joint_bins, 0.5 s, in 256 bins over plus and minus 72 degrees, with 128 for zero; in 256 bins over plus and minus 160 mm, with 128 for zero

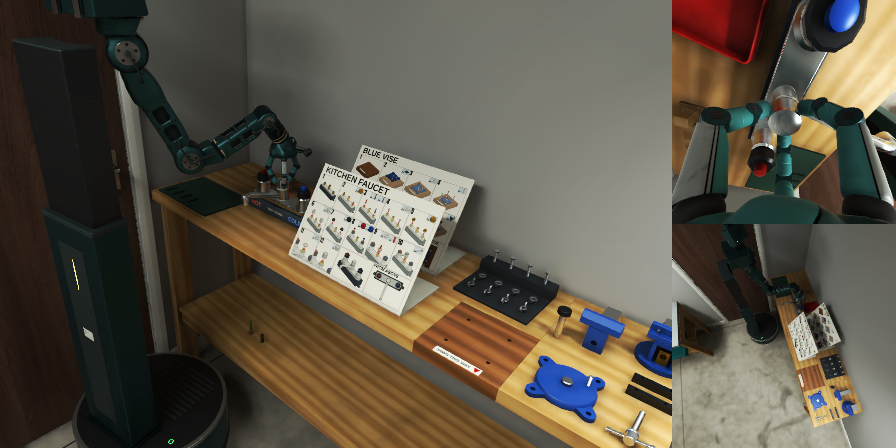R joints 33 18 103 10 -83 166, 469 -226 128, 0 0 -100, -96 28 0, 35, tips 0 -26 151, 23 13 152, -22 13 152. Torso joints 832. Base. Camera -791 -1238 791, 76 47 -45, 55 -83 5

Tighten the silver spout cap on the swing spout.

139 140 108 178 95 45 66 128 126 129 131 130 129 126 129 128 128 128 128 128
